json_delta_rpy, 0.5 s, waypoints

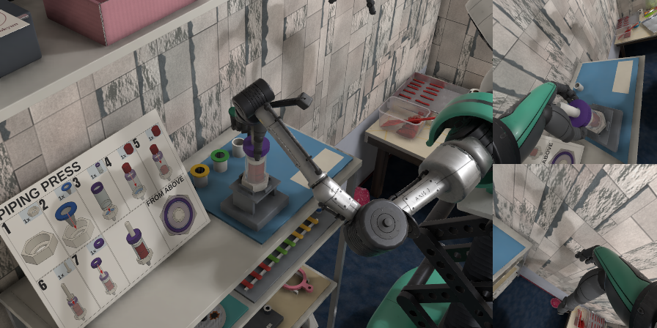R 515 -97 323, 0 0 -100, 100 0 0, 96, tips 15 -12 123, 21 106 124, 4 106 125, -13 107 122, -28 104 102. L 469 401 203, 0 0 -100, -66 75 0, 58, tips 15 -9 124, 24 -82 125, 6 -83 125, -10 -42 56, -22 -42 51. Camera -135 1256 1051, 45 -61 -66, -81 -59 -1

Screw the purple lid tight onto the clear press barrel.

{"right": {"position": {"x": -0.3, "y": 0.2, "z": 0.8}}, "left": {"position": {"x": -1.5, "y": 1.9, "z": 0.5}, "rotation": {"roll": 0.1, "pitch": 0.1, "yaw": 39.5}, "grip": 0.72, "thumb": {"thumb_x": 0.2, "thumb_y": 4.6, "thumb_z": 0.0}, "index": {"index_x": 0.0, "index_y": -6.0, "index_z": 0.0}, "middle": {"middle_x": 0.0, "middle_y": -5.0, "middle_z": 0.0}, "ring": {"ring_x": 0.0, "ring_y": 1.0, "ring_z": 6.0}, "little": {"little_x": 1.1, "little_y": 2.3, "little_z": 7.7}}}
